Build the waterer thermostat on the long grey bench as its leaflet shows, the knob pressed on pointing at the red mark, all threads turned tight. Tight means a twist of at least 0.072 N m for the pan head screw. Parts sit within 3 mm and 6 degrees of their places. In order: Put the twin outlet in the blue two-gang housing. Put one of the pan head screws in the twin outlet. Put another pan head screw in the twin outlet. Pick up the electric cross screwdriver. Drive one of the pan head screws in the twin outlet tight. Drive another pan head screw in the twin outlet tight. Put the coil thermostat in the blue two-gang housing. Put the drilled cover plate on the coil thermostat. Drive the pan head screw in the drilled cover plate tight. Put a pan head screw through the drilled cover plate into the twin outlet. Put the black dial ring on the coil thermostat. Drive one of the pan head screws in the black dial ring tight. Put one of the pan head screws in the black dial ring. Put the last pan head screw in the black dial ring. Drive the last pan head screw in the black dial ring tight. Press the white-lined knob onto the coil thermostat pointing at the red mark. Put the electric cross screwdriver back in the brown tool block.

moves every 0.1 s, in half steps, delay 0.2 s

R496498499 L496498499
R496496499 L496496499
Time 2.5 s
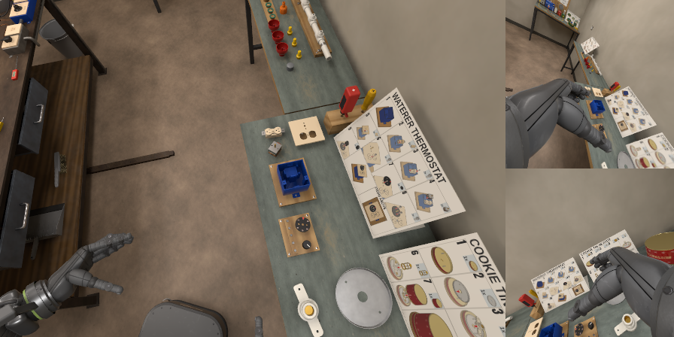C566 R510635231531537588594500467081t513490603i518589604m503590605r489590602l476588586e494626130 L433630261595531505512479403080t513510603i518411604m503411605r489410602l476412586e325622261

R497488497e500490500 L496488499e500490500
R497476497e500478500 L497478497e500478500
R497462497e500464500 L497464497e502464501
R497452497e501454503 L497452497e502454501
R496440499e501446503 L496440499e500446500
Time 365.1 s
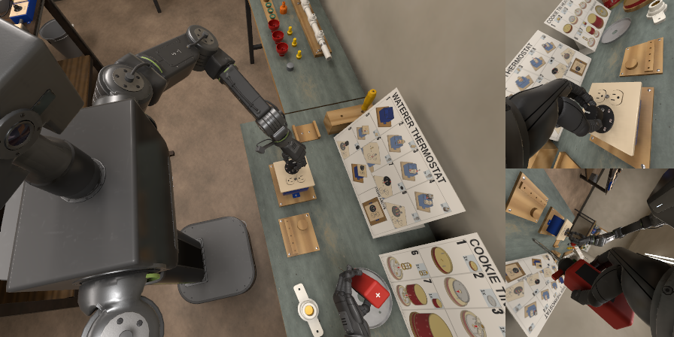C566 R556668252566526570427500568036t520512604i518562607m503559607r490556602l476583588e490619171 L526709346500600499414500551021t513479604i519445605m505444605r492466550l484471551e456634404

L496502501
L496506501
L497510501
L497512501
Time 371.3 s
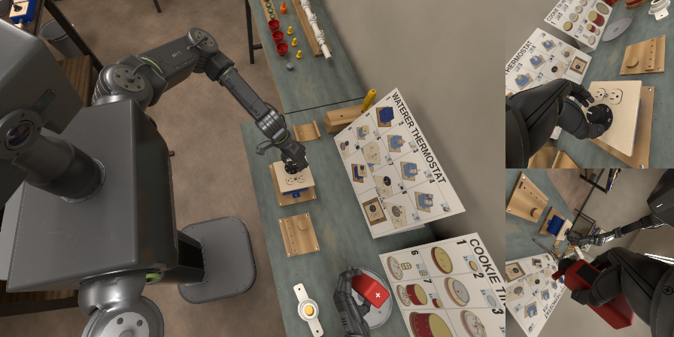C566 R556668252566526570427500568036t520512604i518562607m503559607r490556602l476583588e490619171 L526710346500600500413500549042t513488604i520434605m505433605r492466555l482468551e455635404

L498480499
hold
hold
hold
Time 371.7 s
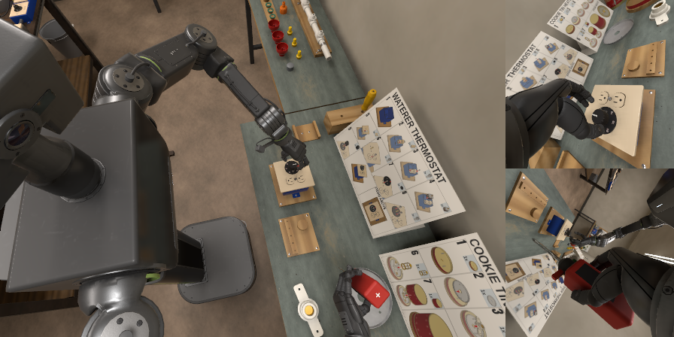C566 R556668252566526570427500568036t520512604i518562607m503559607r490556602l476583588e490619171 L526706346500600500413500549042t513488604i520434605m505433605r492466555l482467550e455634405

hold
hold
R494496504500502500500 L496486501t500506500i500494500m501494500
R492496512500504500500 L495470503t500511500i500488500m501489500
R485496527500508500500 L489450509501498498500t500516500i500484500m500484500
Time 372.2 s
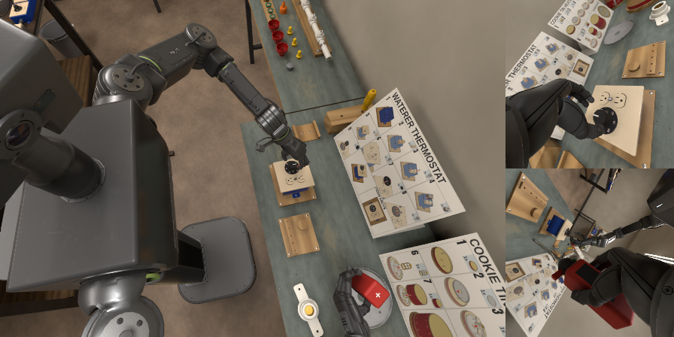C566 R556668252566526570427500568036t520512604i518562607m503559607r490556602l476583588e490619171 L526705346500600500413500549042t513488604i520433605m505433605r492466555l482467550e455633405

R479496539501510498500 L479436519504498495500t500518499i500486500m500483500
R475494553501514498500 L453434542509496486500i500491500m500487501
R470492562500516500500 L429440563513494479500i500493499m500493500
R468492567498518499500 L411446583517492474500
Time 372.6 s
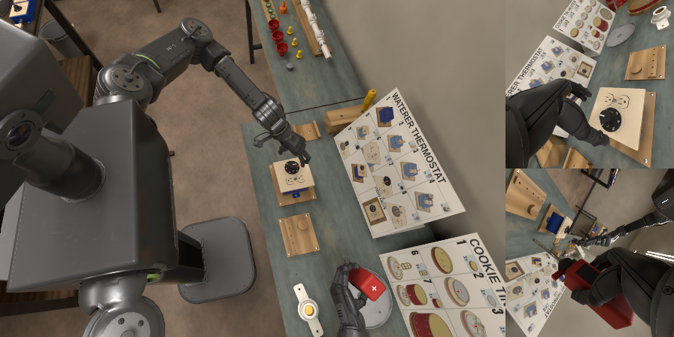C566 R555668256569526568430500572036t520512604i518562607m503559607r490556602l476583588e490619170 L525698348502600501413501549078t513506604i520415605m505415605r492466555l482467550e453630407

R465492569498518499500 L404448591517492472500
R465494569500520500500 L401450592519492473500
R468494567500520500500 L402452590519494473500
R468494567500518500500 L405454585519494474500
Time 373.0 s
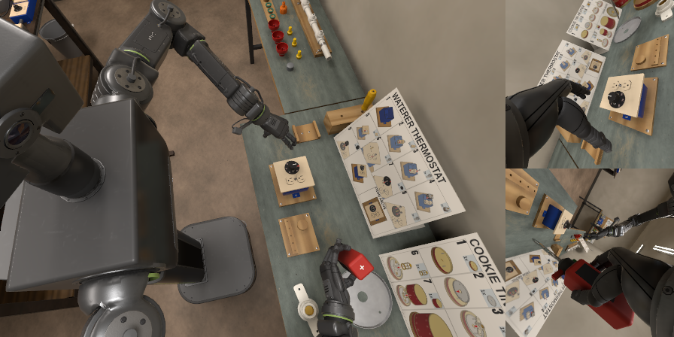C566 R551667267576526560438500578036t520512604i518562607m503559607r490556602l476583588e490621171 L512689361516598510411510545080t513511603i520411604m505411605r492466555l482467550e436621413

R468494567500518500500 L412458579516494476500
R468492567500518500500 L422464567515496480500e413416483
R468494567500518500500 L436470555512496483500
R469492564500518500500 L452478539508498488500
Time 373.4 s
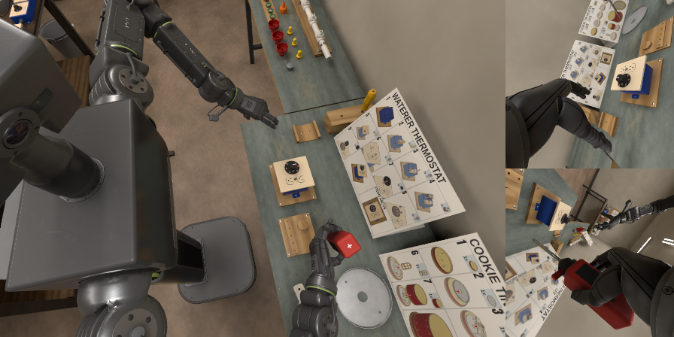C566 R547667276581526553445500584036t520512604i518562607m503559607r490556602l476583588e490627173 L500682373528594519411517543080t513511603i520411604m505410605r492466555l482467550e417605414

R470494560500518500500e485586541 L466486527505498491500
R476494549501516498500
R481496540501512498500 L489498507
R485494529503508499500
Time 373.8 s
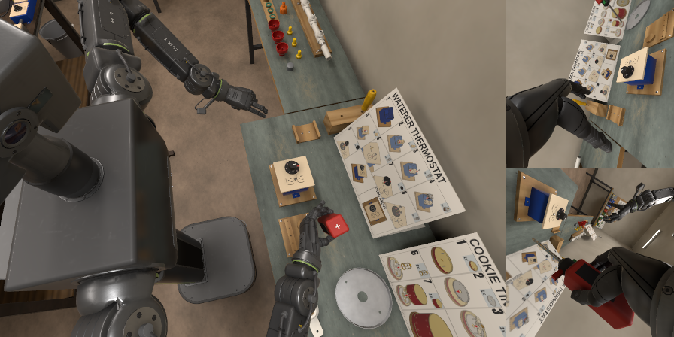C566 R542666288586526543455500589036t520512604i518562607m503559607r490556602l476583588e489640179 L491678382535590525412522543080t513511603i520411604m505410605r492466555l482467550e407596411

R488496517502506501500
R491496510
R495496503500502500500
hold
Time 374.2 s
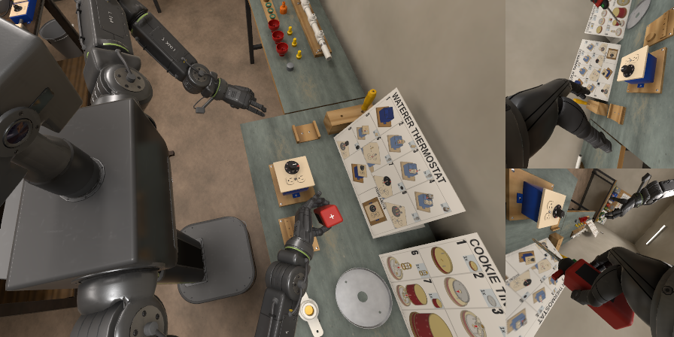C566 R540666292588526539459500591036t520512604i518562607m503559607r490556602l476583588e487648184 L491678382536590525413523543080t513511603i520411604m505410605r492466555l482467550e406595411

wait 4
L499498497
hold
hold
hold
L497498497
hold
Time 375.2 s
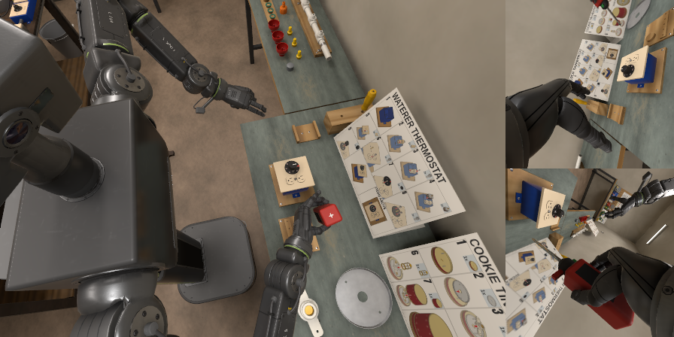C566 R540665293588526539460500592036t520512604i518562607m503559607r490556602l476583588e487649184 L491678382536590525413523543080t513511603i520411604m505410605r492466555l482467550e406595411

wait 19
B500500502
B502503510
B504507523
L499500502 B506511537
